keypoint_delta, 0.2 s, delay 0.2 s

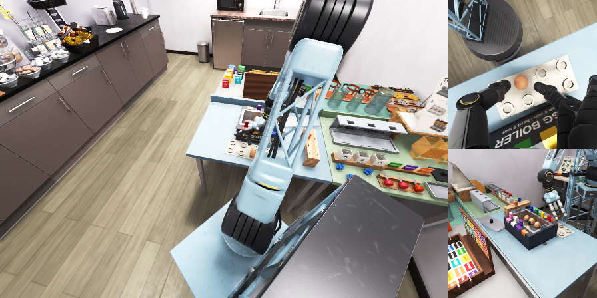R 181 719 623, -25 94 -24, -76 -3 65, 46, tips 0 -36 176, 30 125 157, 0 34 178, -30 123 159. Camera 1583, 0 77 64, 100 0 0

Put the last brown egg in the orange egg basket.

R500504500503501497496500503t500501500i500499500m500499500r500502498
